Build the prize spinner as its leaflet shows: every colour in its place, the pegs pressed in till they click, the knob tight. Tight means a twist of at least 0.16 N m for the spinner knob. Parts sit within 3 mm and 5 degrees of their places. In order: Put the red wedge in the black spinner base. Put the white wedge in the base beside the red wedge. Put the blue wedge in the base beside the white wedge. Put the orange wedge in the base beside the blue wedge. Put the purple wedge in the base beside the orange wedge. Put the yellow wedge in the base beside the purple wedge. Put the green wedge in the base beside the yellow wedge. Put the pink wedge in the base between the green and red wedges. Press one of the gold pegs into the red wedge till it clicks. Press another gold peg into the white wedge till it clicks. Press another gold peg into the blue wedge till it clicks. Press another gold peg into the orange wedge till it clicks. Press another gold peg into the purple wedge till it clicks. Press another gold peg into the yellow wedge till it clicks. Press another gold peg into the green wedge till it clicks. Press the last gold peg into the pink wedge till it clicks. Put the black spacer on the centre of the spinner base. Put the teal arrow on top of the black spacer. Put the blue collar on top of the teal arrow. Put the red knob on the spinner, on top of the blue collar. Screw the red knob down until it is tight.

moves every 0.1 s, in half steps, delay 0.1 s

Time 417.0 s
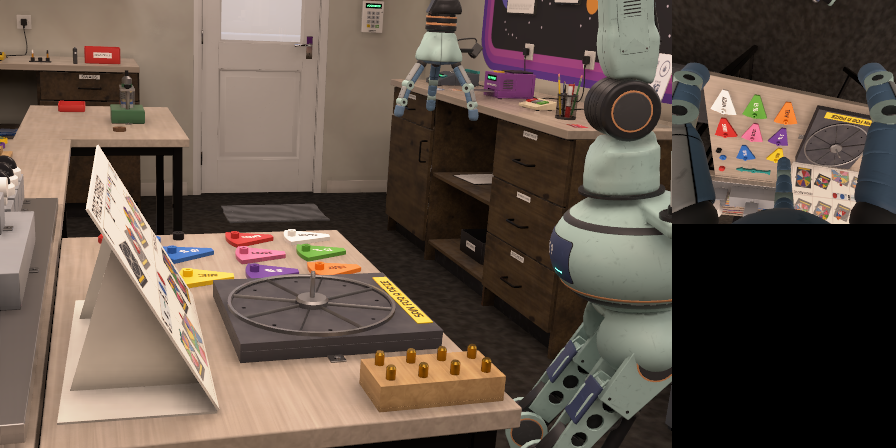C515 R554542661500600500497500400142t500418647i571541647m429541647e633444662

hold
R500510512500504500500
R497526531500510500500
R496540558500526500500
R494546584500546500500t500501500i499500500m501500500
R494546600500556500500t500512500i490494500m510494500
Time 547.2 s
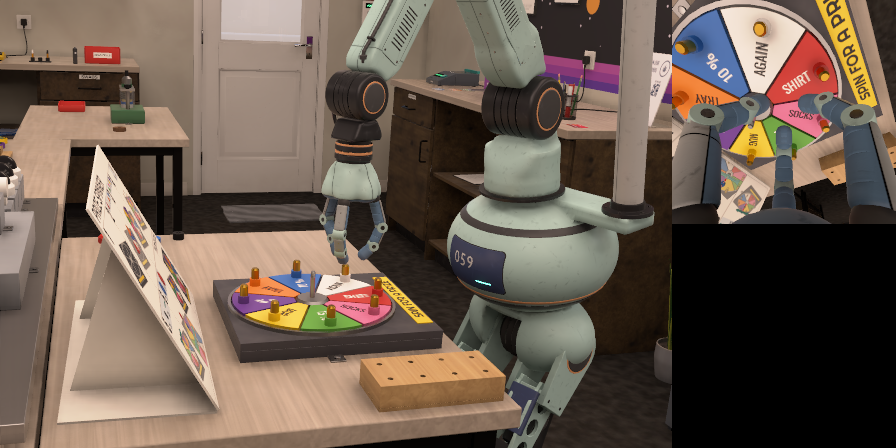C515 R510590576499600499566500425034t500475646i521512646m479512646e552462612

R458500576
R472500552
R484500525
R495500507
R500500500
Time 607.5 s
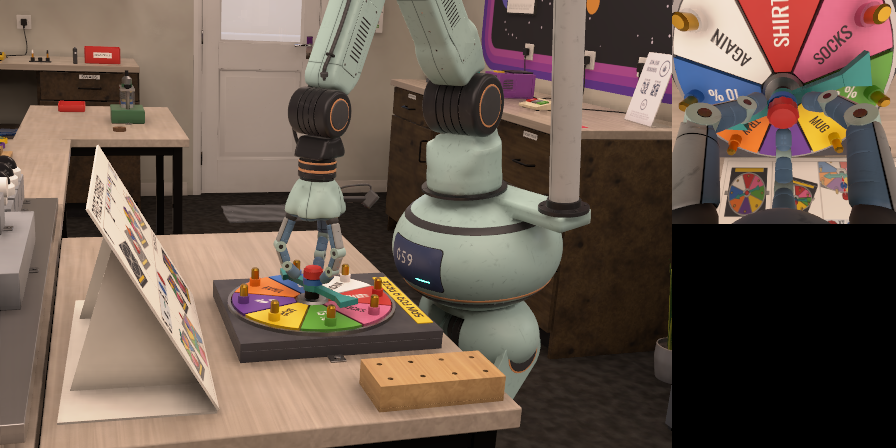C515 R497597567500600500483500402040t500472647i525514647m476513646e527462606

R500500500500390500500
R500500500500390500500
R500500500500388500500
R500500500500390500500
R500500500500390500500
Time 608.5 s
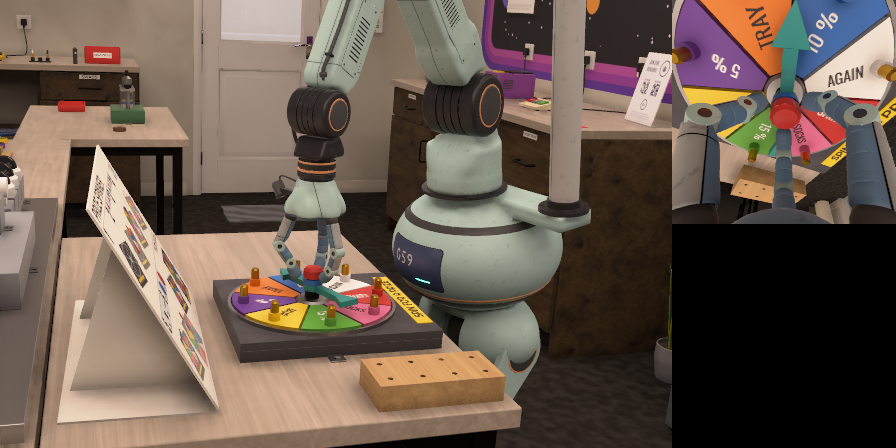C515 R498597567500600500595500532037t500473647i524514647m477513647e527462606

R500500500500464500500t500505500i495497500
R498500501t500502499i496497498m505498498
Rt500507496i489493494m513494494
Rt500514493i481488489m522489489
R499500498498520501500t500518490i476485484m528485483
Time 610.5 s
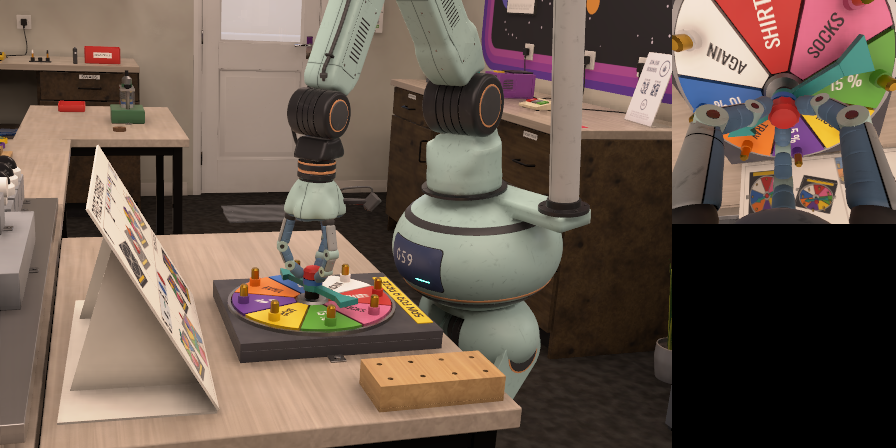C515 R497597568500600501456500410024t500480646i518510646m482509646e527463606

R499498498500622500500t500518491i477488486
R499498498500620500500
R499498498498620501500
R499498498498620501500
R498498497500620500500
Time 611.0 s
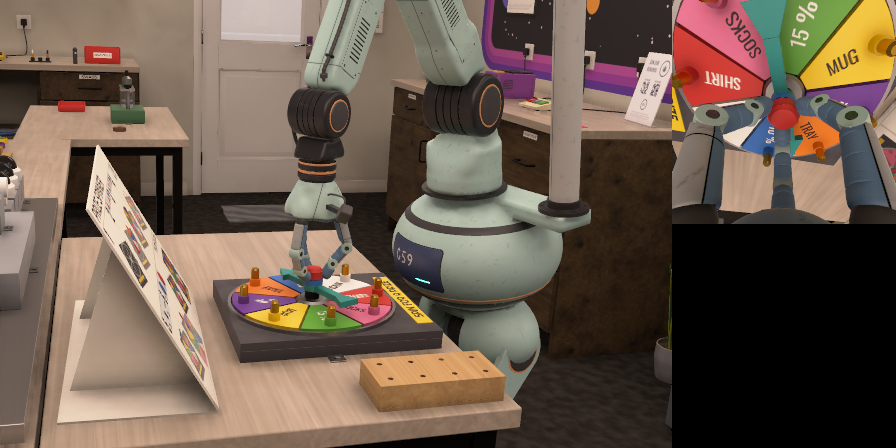C515 R498597568500600500401500512024t500480646i517511646m482508646e527462606

R498498497500620500500
R497498495499616503500
R495498496499610503500i474492486m522482484
R495498496500582500500i472495486m519479485
R496498498500542500500i472498487m517475485
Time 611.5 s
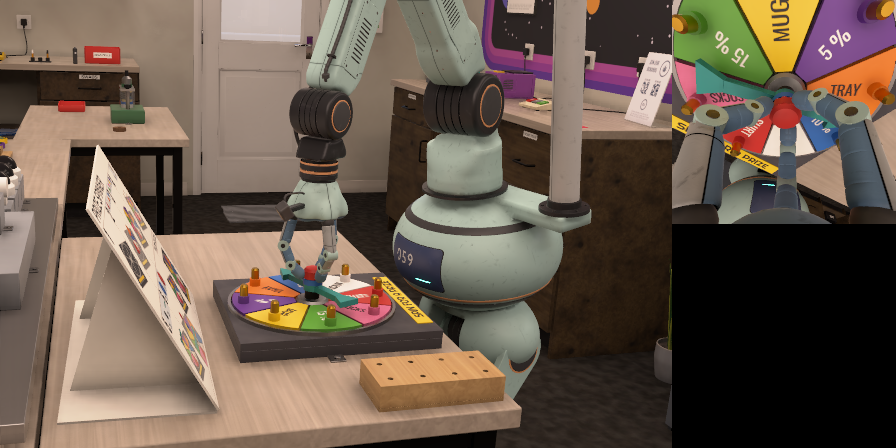C515 R498597568500600500454500589025t500480646i521505646m487513646e527462606

Ri473502488m516472484
Ri473504488m516470483
Ri472505488m516469483
Rt500509496i485502495m512486492
Rt500501500i500499500m501500500
Rt500498500i502501500m498501500
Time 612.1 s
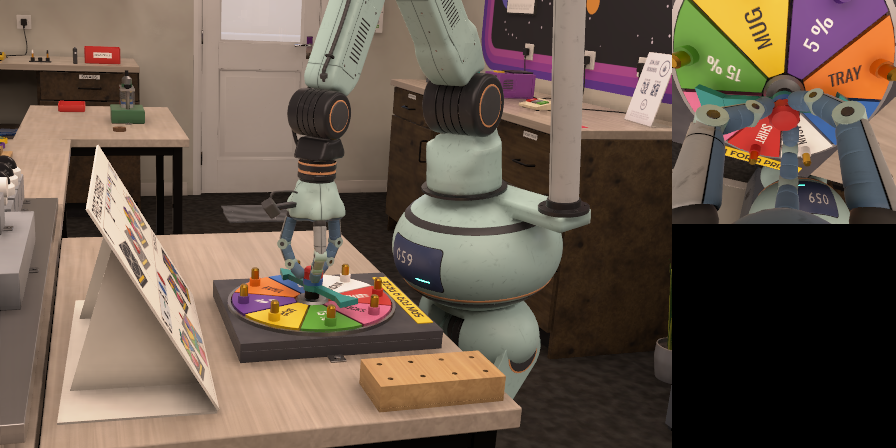C515 R498597567500600500480500598024t500481645i519502645m487517646e527463605

Rt500496500i503502500m496501500
Rt500493500i505506500m493500500
Ri504509501m492500500
Rt500496501i502508501m493497500
Ri500506501m496496500
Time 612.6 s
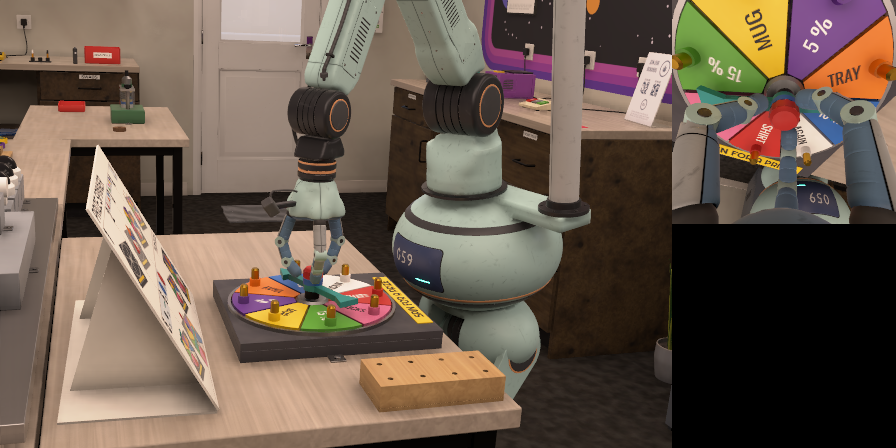C515 R497597567500600500480500598038t500473646i524509646m479518646e527462606

R500488500t500489500i508508500m489502500
R500464500t500490500i509507500m491503500
R507440508i507505500m493503500
R521422520m497501500
R539418536
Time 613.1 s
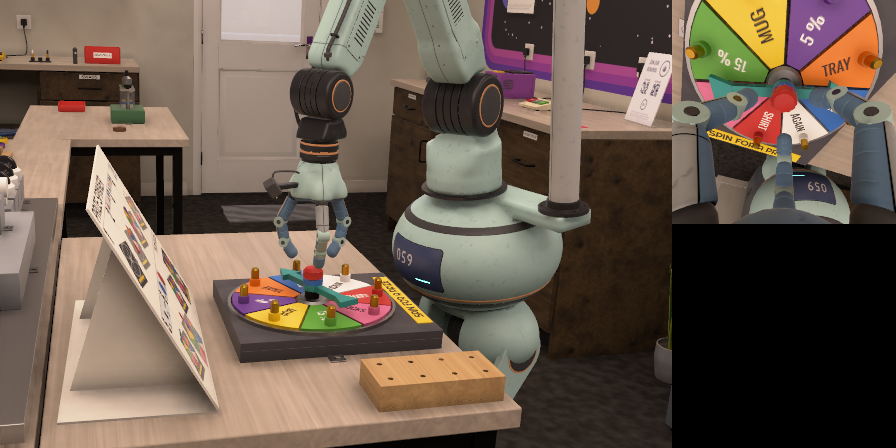C515 R499588568499600500480500598058t500463646i532518646m468519646e530459610

R553422548
R550434548
R536450535
R519470517
R507488505
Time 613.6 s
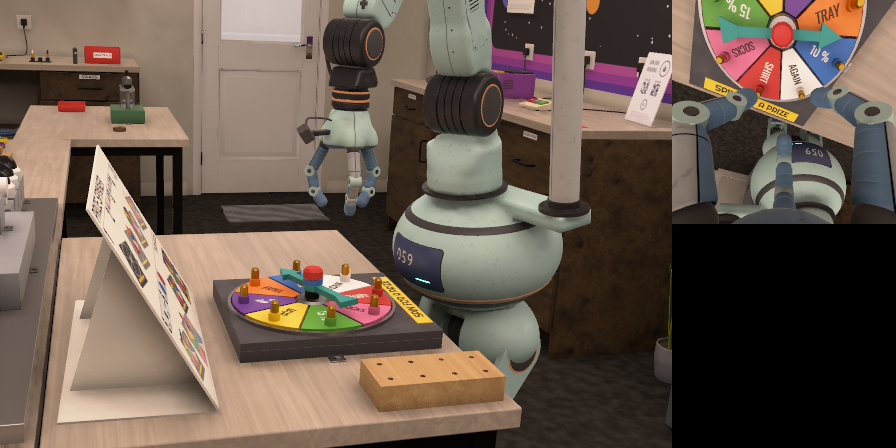C515 R509571578499600499480500598059t500462646i532518646m468519646e546447628

hold
hold
hold
hold
hold
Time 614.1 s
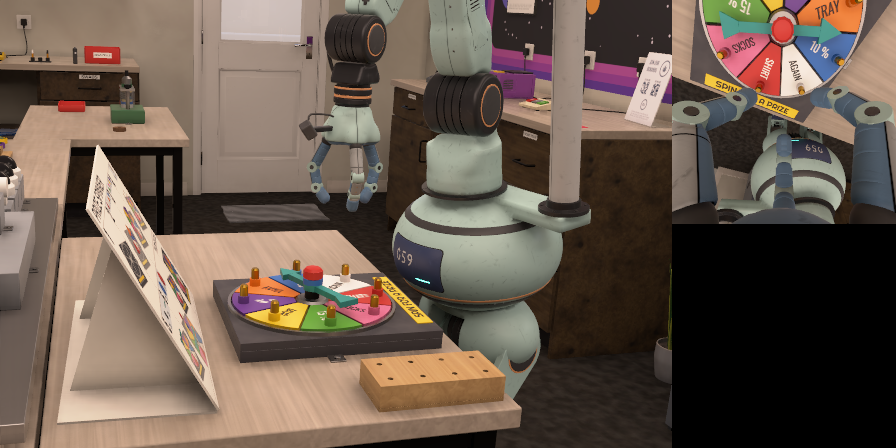C515 R510569579500600500480500598059t500462646i532518646m468519646e547447630

hold
hold
hold
hold
hold
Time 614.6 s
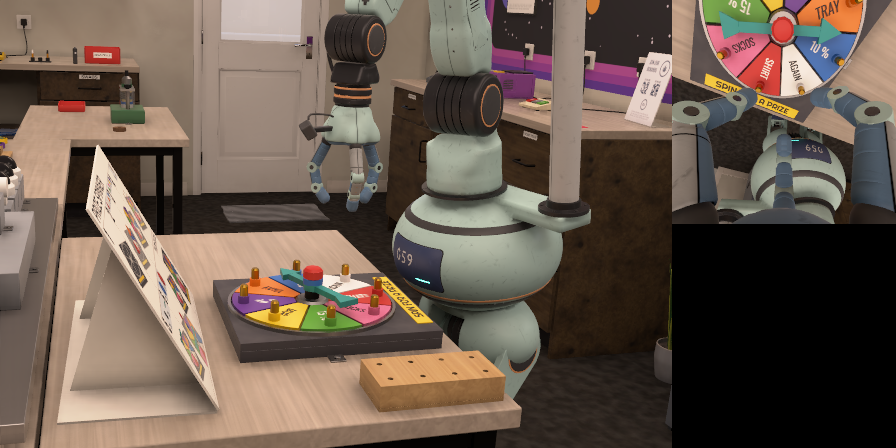C515 R510569579500600500480500598059t500462646i532518646m468519646e547447630

done
